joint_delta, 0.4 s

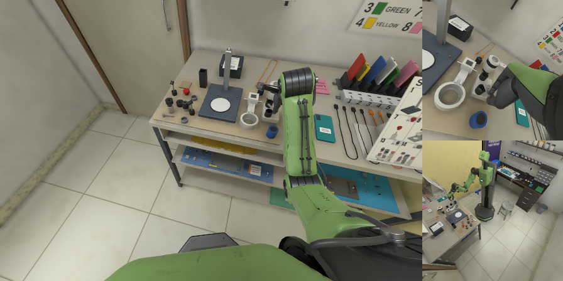R joints 30 19 112 -107 26, 561 -300 121, 3 -3 -100, 86 -50 4, 1, tips 15 35 124, 16 59 125, 6 44 67, -10 42 60. Torso joints 670. Base. Camera 122 -8 574, 57 -6 -82, -11 -99 0

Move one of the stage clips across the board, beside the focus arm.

R456394511552369499t500504499i500496499m500500500r500500500
